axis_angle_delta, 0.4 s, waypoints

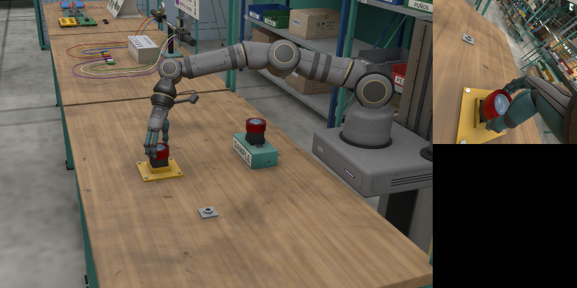R 645 -112 70, 0 0 -100, 65 76 0, 63, tips 13 2 105, 20 77 106, 5 77 105. Base. Camera 887 1089 653, -29 -86 -42, -95 32 2

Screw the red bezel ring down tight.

position: -0.1 0.0 0.0; rotation: 0.18 -0.13 0.97 1.4; gripper: 5.9; thumb: 0.0 0.2 0.0; index: 0.0 -0.3 0.0; middle: 0.0 -0.4 0.0
base: 0.0 0.0 0.0
